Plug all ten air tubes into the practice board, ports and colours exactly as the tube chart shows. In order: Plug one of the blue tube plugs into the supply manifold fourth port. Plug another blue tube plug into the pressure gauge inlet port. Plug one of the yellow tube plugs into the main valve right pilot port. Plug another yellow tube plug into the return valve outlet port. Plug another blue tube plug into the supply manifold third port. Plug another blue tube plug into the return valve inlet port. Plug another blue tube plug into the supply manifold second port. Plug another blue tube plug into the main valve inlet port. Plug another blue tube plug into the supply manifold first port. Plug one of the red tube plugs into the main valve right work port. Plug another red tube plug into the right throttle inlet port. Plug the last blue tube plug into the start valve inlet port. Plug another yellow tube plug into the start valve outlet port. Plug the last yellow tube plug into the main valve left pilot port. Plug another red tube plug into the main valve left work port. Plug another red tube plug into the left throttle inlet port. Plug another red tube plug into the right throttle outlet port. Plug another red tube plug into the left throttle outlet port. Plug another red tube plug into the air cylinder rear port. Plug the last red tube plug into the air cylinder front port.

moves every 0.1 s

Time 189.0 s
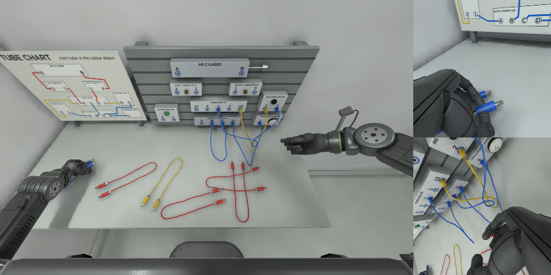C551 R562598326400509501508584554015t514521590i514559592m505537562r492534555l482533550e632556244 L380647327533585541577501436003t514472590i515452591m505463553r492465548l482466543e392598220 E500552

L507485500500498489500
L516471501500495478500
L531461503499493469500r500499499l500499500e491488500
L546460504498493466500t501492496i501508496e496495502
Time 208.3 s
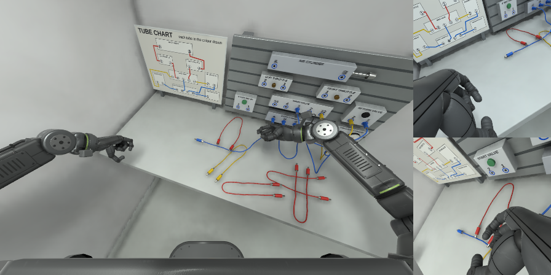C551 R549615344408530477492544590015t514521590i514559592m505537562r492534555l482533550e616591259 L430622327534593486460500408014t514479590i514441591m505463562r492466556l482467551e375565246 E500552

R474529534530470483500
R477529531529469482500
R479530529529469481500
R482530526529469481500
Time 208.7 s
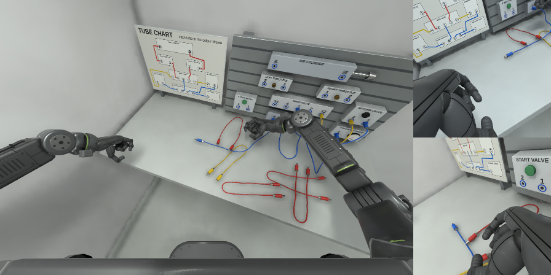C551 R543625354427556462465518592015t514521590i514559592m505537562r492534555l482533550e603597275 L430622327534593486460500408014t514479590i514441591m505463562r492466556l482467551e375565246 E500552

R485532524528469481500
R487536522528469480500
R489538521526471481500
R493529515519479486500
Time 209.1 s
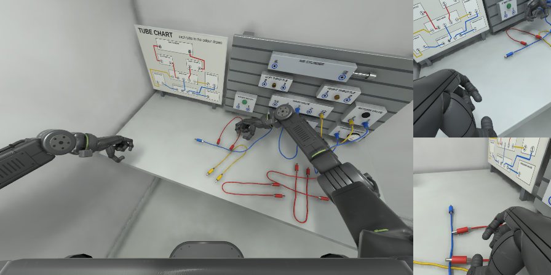C551 R539638362454580462438502578015t514521590i514559592m505537562r492534555l482533550e590596287 L430622327534593486460500408014t514479590i514441591m505463562r492466556l482467551e375565246 E500552

hold
hold
hold
hold
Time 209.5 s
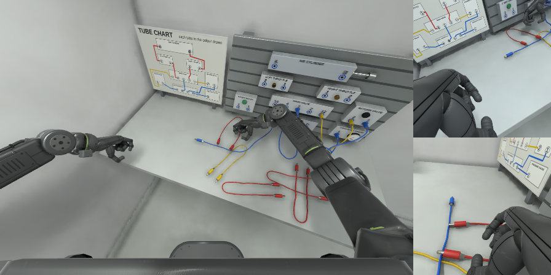C551 R539641363460584464433500574015t514521590i514559592m505537562r492534555l482533550e586595291 L430622327534593486460500408014t514479590i514441591m505463562r492466556l482467551e375565246 E500552

hold
R493504493t500501500i500499500
R487508487500500499500t500504499i500496499m500500499r500500499l500500499
R482514483501499499500t500501500i500499500m500500501r500499500l500501500
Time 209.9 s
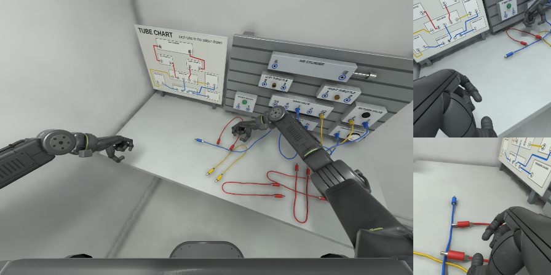C551 R537642361461585464433500574012t514523590i514556591m505537562r492534555l482533549e587596289 L430622327534593485460500408014t514479590i514441591m505463562r492466556l482467551e375565246 E500552

R482517483t500503499i500497499m500500499r500500499l500500499
R485520486t500500501i500499500m500500501r500500501l500500501
R489522489500499500500t501500500i500498500r500501500
R494521493t500502499i500497499m500500498r500500498l500500499
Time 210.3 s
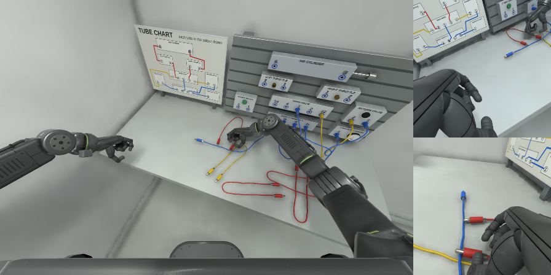C551 R532649357462585464432500573010t514523590i515555591m506537562r492534555l482533550e586600287 L430622327534593486460500408014t514479590i514441591m505463562r492466556l482467551e375565246 E500552

R497517495t501500500i500501500m499500500r500500501l501500500
Rt500500501i500501501m500500501r500500501l500500501
Rt500499501r500500501l500500501
R501501499
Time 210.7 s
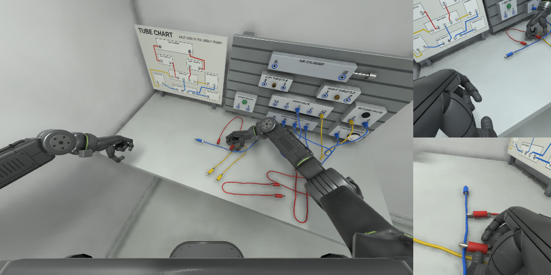C551 R531652356462585464432500573009t515524590i515555592m505537562r492534556l482533550e584601286 L430622327534593486460500408014t514479590i514441591m505463562r492466556l482467551e375565246 E500552

hold
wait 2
Rt499501500i500498499
Rt499504500i500494499
hold
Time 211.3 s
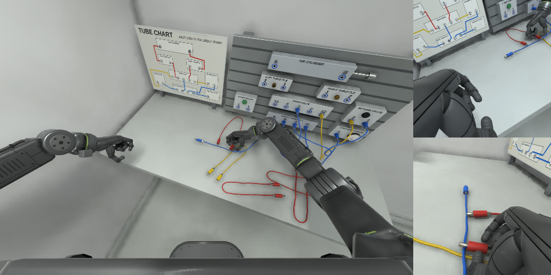C551 R532652356462585464432501573008t515525590i515553591m506537563r492534555l482533550e584601286 L430622327534593486460500408014t514479590i514441591m505463562r492466556l482467551e375565246 E500552

R500500499i501495500
Ri501496500
Rt499500499i500499499
Rt500507497i501493496m500500498r500500498l500500498
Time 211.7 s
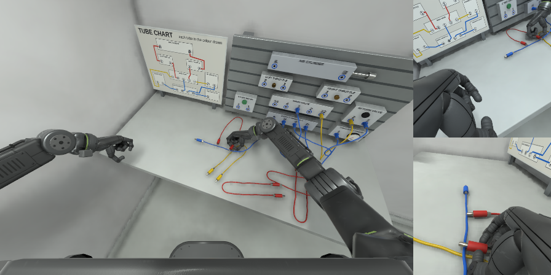C551 R531652356462585464432501573005t515526590i516549592m506537563r492534555l482533550e584601286 L430622327534593486460500408014t514479590i514441591m505463562r492466556l482467551e375565246 E500552

Rt501513494i502488493m500500497
Rt502515493i503487493r500500497l501500498
Rt501515493m500500497l501501498
Rt501516492i502487492r500500498
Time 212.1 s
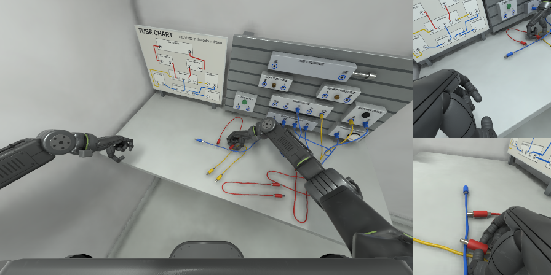C551 R531653356462585464432500573002t516527590i516547591m506537559r492534553l482533548e584601286 L430622327534593486460500408014t514479590i514441591m505463562r492466556l482467551e375565246 E500552

R500496499m500500497r500500498l500500498
R500492499r500500498l500500498
R500486499
R501481499i503486492m500500498r500500498l500500498
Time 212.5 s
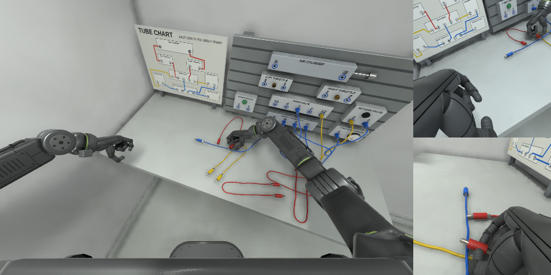C551 R531651356462585464432501573002t515528590i516547591m506537556r492534550l482534545e585601286 L430622327534593485460500408014t514479590i514441591m505463562r492466556l482467551e375565246 E500552

R501483499
hold
Ri503486491m500500498r500501498l500501499
hold
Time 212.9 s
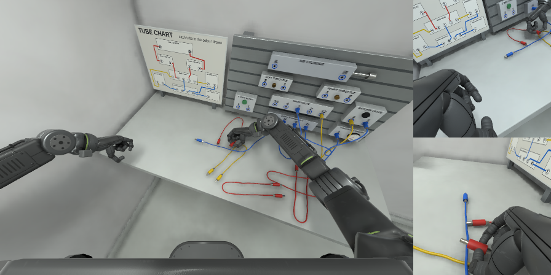C551 R531647356462585464432500573002t515528591i515547592m506537554r492534548l482534544e586600286 L430622327534593486460500408014t514479590i514441591m505463562r492466556l482467551e375565246 E500552

R501498499
hold
Rm500501499r499501499l500501499
R501493498498503500500
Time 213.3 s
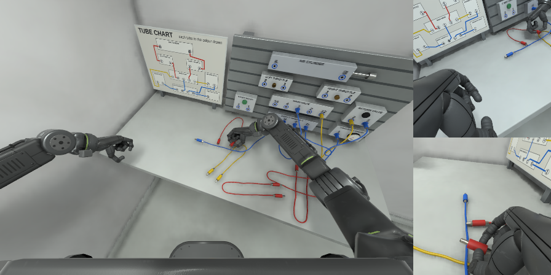C551 R531646356462585464432500573002t515527591i516547592m506537553r492535547l482535543e586600286 L430622327534593486460500408014t514479590i514441591m505463562r492466556l482467551e375565246 E500552

R502479497492511500500e515493498
R504465495486520499500
R507456493482526499500
R511455491480529500500
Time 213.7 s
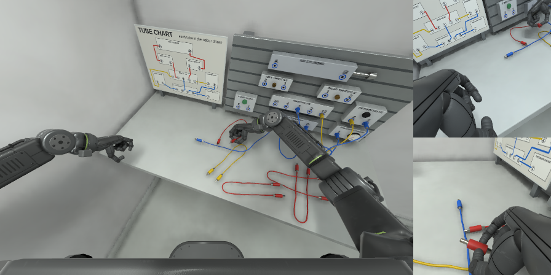C551 R532637355457581461445511583002t515528591i516547592m506538552r491535547l481535542e593597284 L430622327534593485460500408014t514479590i514441591m505463562r492466556l482467551e375565246 E500552

R515457490480530501500
R519460490481530501500
R522463489482530502500
R525466489482530502500
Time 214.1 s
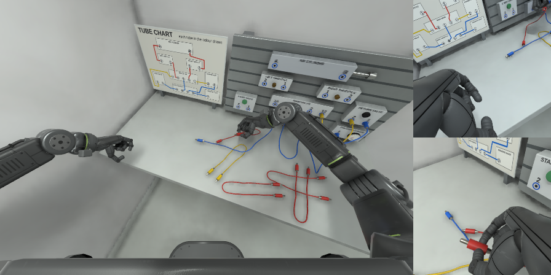C551 R537624352443573462475529592002t515528591i516547592m506538552r491535547l481535542e602592280 L430622327534593485460500408014t514479590i514441591m505463562r492466556l482467551e375565246 E500552

R528468489483531503500
R531471489484531503500
R533473489485532503500
R535476489485532504500
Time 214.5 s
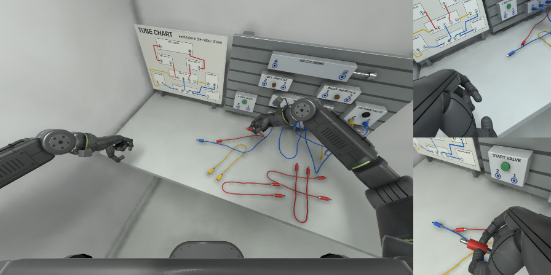C551 R546614349429565472506545589002t515528591i516547592m506538552r491535547l481535542e611587274 L430622327534593485460500408014t514479590i514441591m505463562r492466556l482467551e375565246 E500552

R536479490485532504500
R537482491486532505500
R539485492487532505500
R540487493488532505500
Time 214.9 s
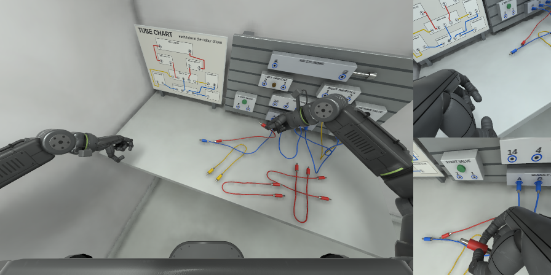C551 R558608347419558490534559573002t515528591i516547592m506538552r491535547l481535542e618582267 L430622327534593485460500408014t514479590i514441591m505463562r492466556l482467551e375565246 E500552

R541490494489533505500
R541492496490533506500
R541494498491533506500
R540496499491533507500
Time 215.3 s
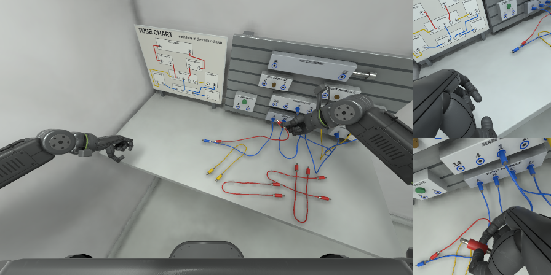C551 R571605347416553514552570549002t515528591i516547592m506538552r491535547l481535542e624576259 L430622327534593486460500408014t514479590i514441591m505463562r492466556l482467551e375565246 E500552

R540499502492533507500
R539501504493534507500
R539504507494534508500e506488490
R537506510495534508500
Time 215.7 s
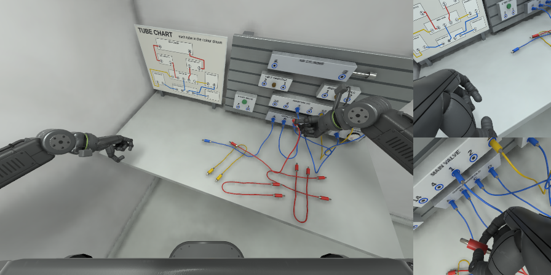C551 R583605349423548541560577521002t515528591i516547592m506538552r491535547l481535542e627571254 L430622327534593486460500408014t514479590i514441591m505463562r492466556l482467551e375565246 E500552

R536509513496534508500
R534511516496533508500
R532514519497533509500
R530516522498529508500
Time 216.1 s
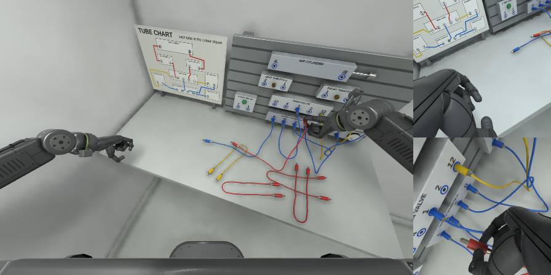C551 R595608355438544565555584496002t515528590i516547592m506538552r491535547l481535542e627572255 L430622327534593486460500408014t514479590i514441591m505463562r492466556l482467551e375565246 E500552

R527517525499523506500
R524518528499516504500
R521519530
R516518528
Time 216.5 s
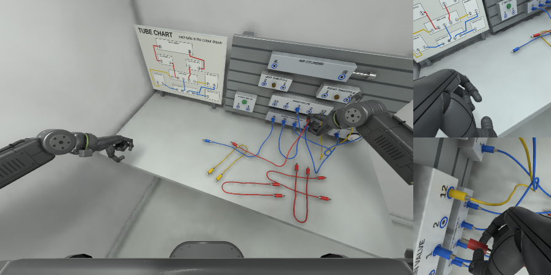C551 R604614365450542576547587483002t515528590i516547592m506538552r491535547l481535542e622579261 L430622327534593486460500408014t514479590i514441591m505463562r492466556l482467551e375565246 E500552

R510512520
hold
hold
hold
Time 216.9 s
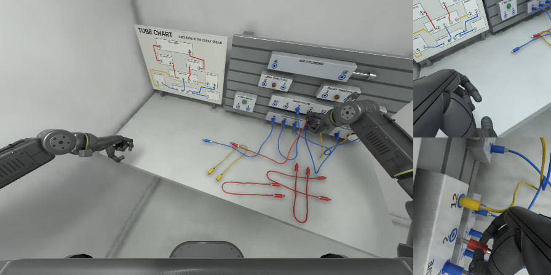C551 R607617370451542577547587483002t515528590i516547592m506538552r491535547l481535542e619581265 L430622327534593486460500408014t514479590i514441591m505463562r492466556l482467551e375565246 E500552

hold
hold
hold
hold
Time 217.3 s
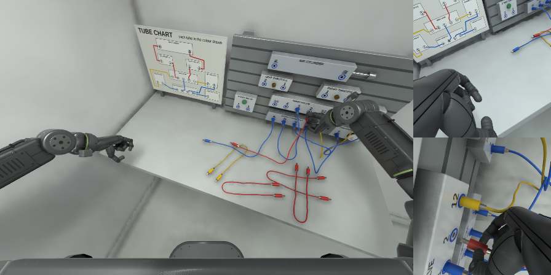C551 R607617370451542577547587483002t515528590i516547592m506538552r491535547l481535542e619582265 L430622327534593486460500408014t514479590i514441591m505463562r492466556l482467551e375565246 E500552

R499499500
hold
hold
R500499499
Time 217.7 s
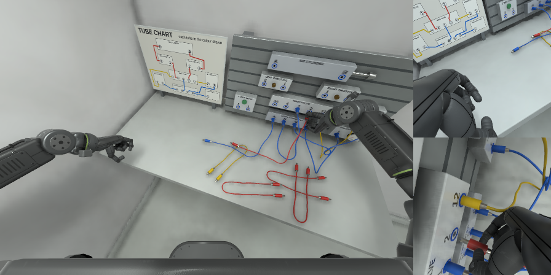C551 R607617370451542577547587483002t515528590i516547592m506538552r491535547l481535542e619582265 L430622327534593486460500408014t514479590i514441591m505463562r492466556l482467551e375565246 E500552

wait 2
R502498500499501501500
R504498502498502502500
R504498503
R503499503
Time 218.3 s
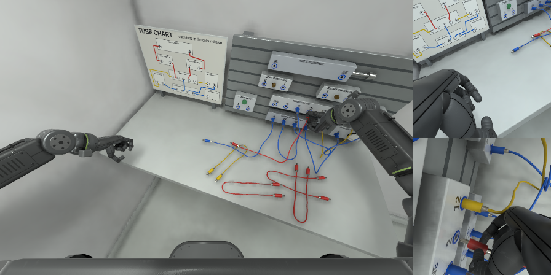C551 R608617371452542577545587481002t515528590i516547592m506538552r491535547l481535542e619582266 L430622327534593486460500408014t514479590i514441591m505463562r492466556l482467551e375565246 E500552

hold
hold
hold
hold
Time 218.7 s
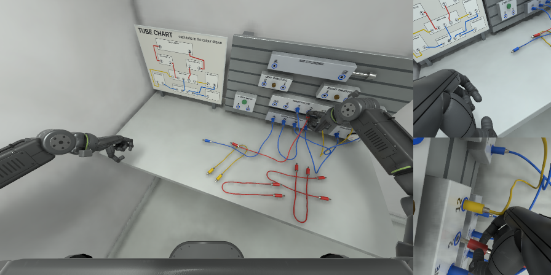C551 R608617371452542577545587480002t515528590i516547592m506538552r491535547l481535542e618582267 L430622327534593486460500408014t514479590i514441591m505463562r492466556l482467551e375565246 E500552

hold
hold
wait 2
R501498502
R503498504
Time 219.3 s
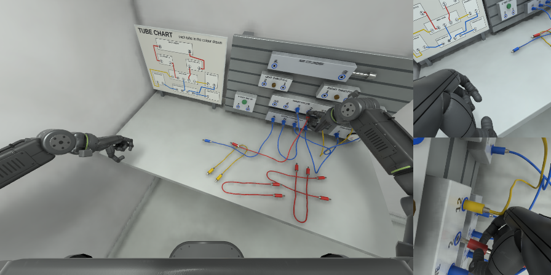C551 R608617371452542577545587480002t515528590i516547592m506538552r491535547l481535542e618582267 L430622327534593486460500408014t514479590i514441591m505463562r492466556l482467551e375565246 E500552

R503498505
R503498505
R502498503
R503497502
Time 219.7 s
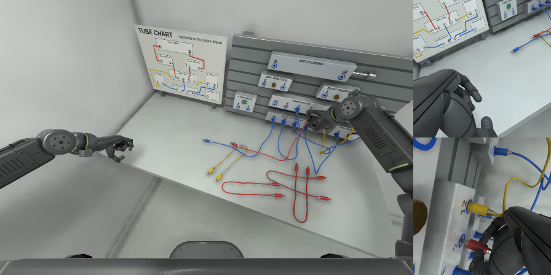C551 R609617373452542577545587480002t515528590i515547592m506538552r491535547l481535542e618582268 L430622327534593486460500408014t514479590i514441591m505463562r492466556l482467551e375565246 E500552

R503497501
R503496501
hold
R502497501
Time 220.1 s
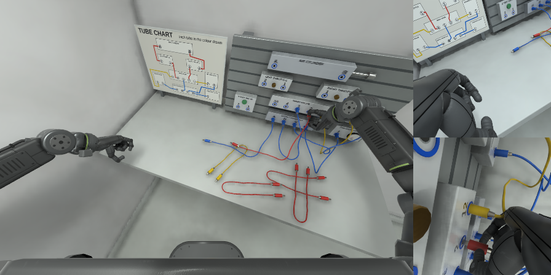C551 R609616373452542577545587480002t514528590i515547592m506538552r491535547l481535542e618582269 L430622327534593486460500408014t514479590i514441591m505463562r492466556l482467551e375565246 E500552

hold
hold
hold
R501497502t503520488i504482487r500501500
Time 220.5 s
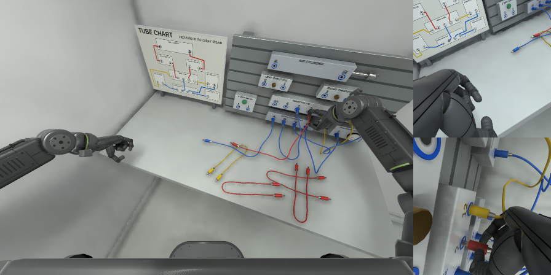C551 R610616373452542577545587480002t514528590i515547592m506538552r491535547l481535542e618582269 L430622327534593486460500408014t514479590i514441591m505463562r492466556l482467551e375565246 E500552

R502497504t503521487i504481486
R502497506
R502497507
R502497508
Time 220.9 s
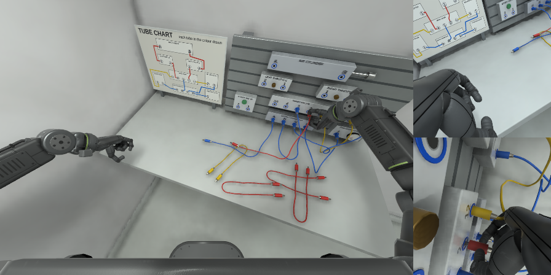C551 R610616374452542577545587480002t514528591i515548592m506538552r491536547l481535542e617582270 L430622327534593486460500408014t514479590i514441591m505463562r492466556l482467551e375565246 E500552

R502497508
R502497509
R502497510
Rt505521487i505479485
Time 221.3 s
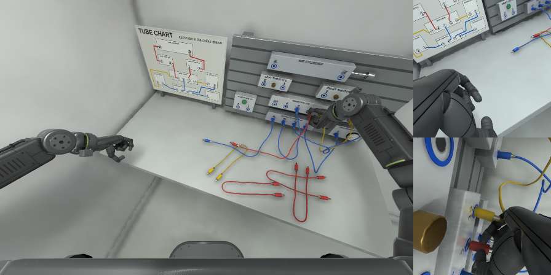C551 R611616375452542577545587480001t512529590i515548592m506538552r491536547l481535542e616582272 L430622327534593486460500408014t514479590i514441591m505463562r492466556l482467551e375566247 E500552

hold
hold
R501498507
hold
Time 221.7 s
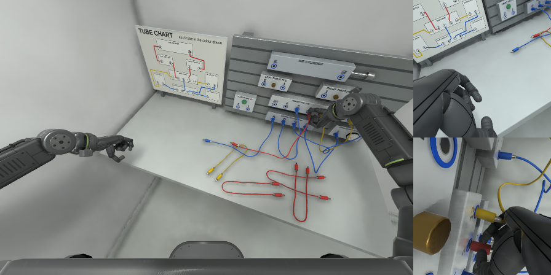C551 R611616376453542577545587480001t511529590i515548593m506538552r491536547l481535542e616582272 L430622327534593486460500408014t514479590i514441591m505463562r492466556l482467551e375566247 E500552

hold
R500498505
R500498504
hold
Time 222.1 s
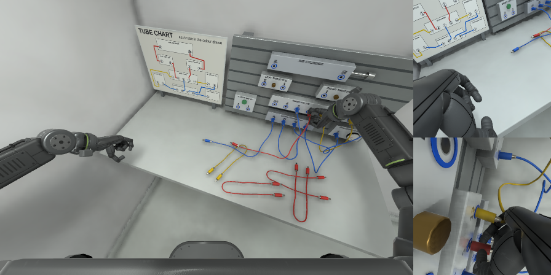C551 R611616375453542577545587480001t511529590i515548593m506538552r491536547l481535542e616582272 L430622327534593486460500408014t514479590i514441591m505463562r492466556l482467551e375566247 E500552

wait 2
R499498505
hold
R499497506
R500497507
R500497508
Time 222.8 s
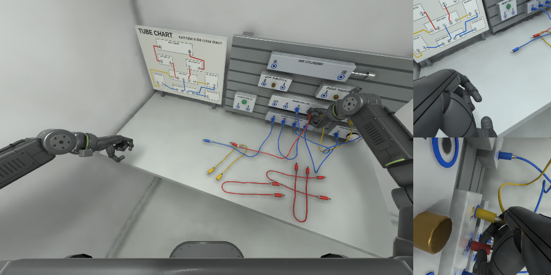C551 R611616376452542577545587480001t511530590i515549593m506538552r491536547l481535542e616582272 L430622327534593486460500408014t514479590i514441591m505463562r492466556l482467551e375566247 E500552

R500497509
R500497510
R500497510
R500497510
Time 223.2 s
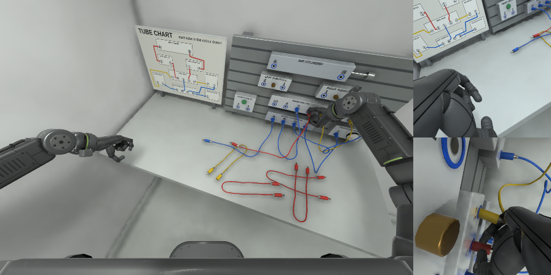C551 R611616377452542577545587480001t511530590i515549593m506538552r491536547l481535542e615582273 L430622327534593486460500408014t514479590i514441591m505463562r492466556l482467551e375566247 E500552

R500497509
R501497509
hold
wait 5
R499497506t506516491i504481487
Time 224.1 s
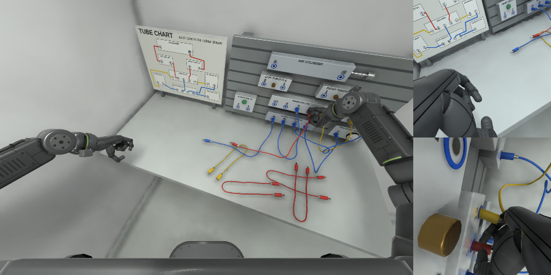C551 R611615377453542577545587480001t510530590i515549593m506538552r491536547l481535542e615582274 L430622327534593486460501408014t514479590i514441591m505463562r492466556l482467551e375566247 E500552

R498497504t506513494i504484490
R498497503t505510495i503487492
Rt505508496i503488493
Rt504507497i502490494
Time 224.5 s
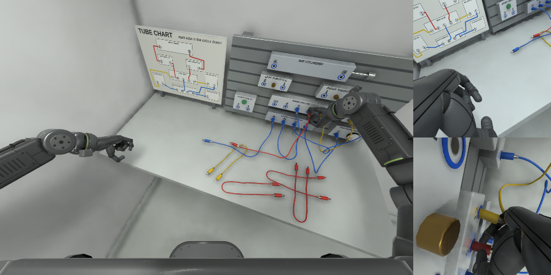C551 R611615376453542577545587480001t511529590i515549593m506538552r491536547l481535542e615582272 L430622327534593486460500408014t514479590i514441591m505463562r492466556l482467551e375566247 E500552

Ri502491495
Rt504506498i502491496
Rt503505498i501492496
Rt503504499i501493497m500500501r500500501l500499501
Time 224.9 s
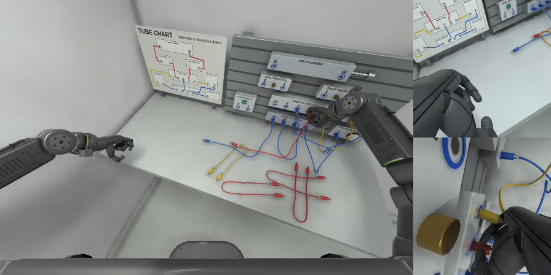C551 R611615376452542577545587480002t513529590i515549593m506538552r491536547l481535542e616582272 L430622327534593486460500408014t514479590i514441591m505463562r492466556l482467551e375566247 E500552

Rt502499500i501500498m500499504r500499503l500500502
Rt501494502i499507499m500500505r500498506l501499504
Rt500492501i499509499m500499507r500498507l501499504
Rt500493500i499508499m500499506
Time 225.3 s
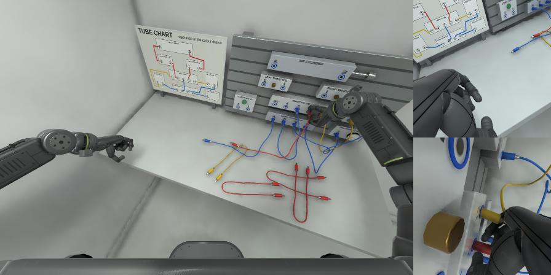C551 R611615376452542577545587480011t514523591i514557592m506537559r491534553l482534547e616582272 L430622327534593486460500408014t514479590i514441591m505463562r492466556l482467551e375566246 E500552

R498499502i499505499
Ri500503499r500500501l500500501
Rm499501501r500500501l500500501
Rl500500501
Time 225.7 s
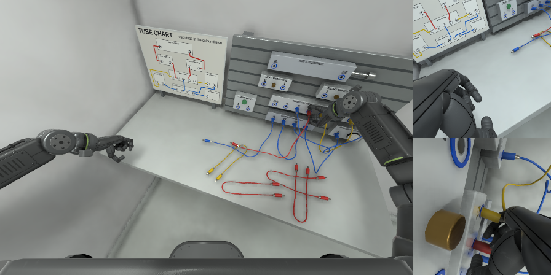C551 R611615377452542577545587480016t514520591i514561591m505536562r491534555l482534548e616582273 L430622327534593486460500408014t514479590i514441591m505463562r492466556l482467551e375566246 E500552

Ri500499501m500501501l500500501
R500498496i500498501m500500501
R501495487
R503491476i500498500
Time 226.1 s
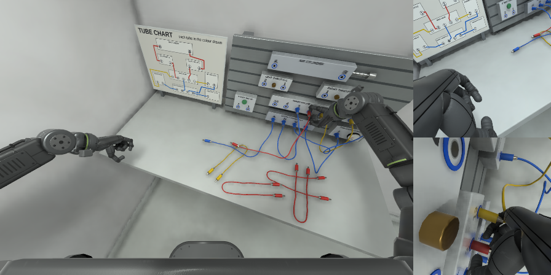C551 R611614374452542577545587480016t514520591i514560592m505537563r491534556l482534549e616581271 L430622327534593485460500408014t514479590i514441591m505463562r492466556l482467551e375565246 E500552

R503489467i500498500
R499488456501495496500e526478459
R490488443502488491500
R476491437502478484500
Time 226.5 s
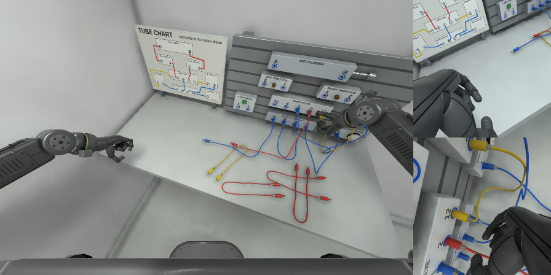C551 R610611360450544575551584485015t514520591i514558592m505537563r491534556l482534549e624575258 L430622327534593485460500408014t514479590i514441591m505463562r492466556l482467551e375565246 E500552

R460495439503469479500
R445501450504463475500
R433508464504460474500
R426514479505460474500
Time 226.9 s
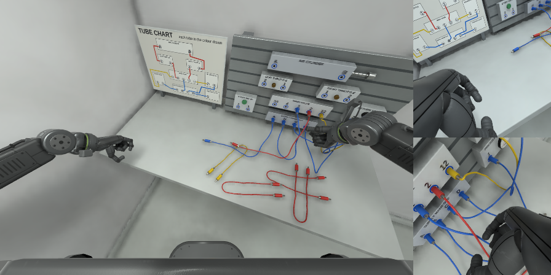C551 R593612345439556555573567513015t514520591i514558592m505537563r491534556l482534549e630563248 L430622327534593486460500408014t514479590i514441591m505463562r492466556l482467551e375565246 E500552

R423519493505461475500
R423523504505462476500
R424527513504463476500
R426531521504463477500e460552549
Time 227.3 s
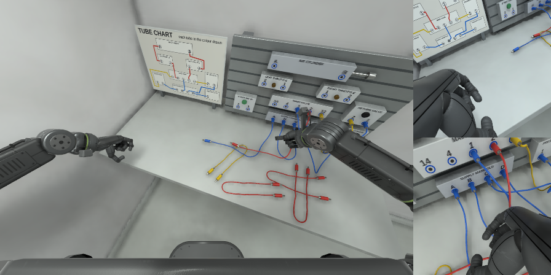C551 R569620345438572532575545548015t514520591i514558592m505537563r491534556l482534549e624580256 L430622327534593486460500408014t514479590i514441591m505463562r492466556l482467551e375565246 E500552

R429536526504463476500e456543551
R436542530503463477500
R444549532502465477500
R458544527501472481500
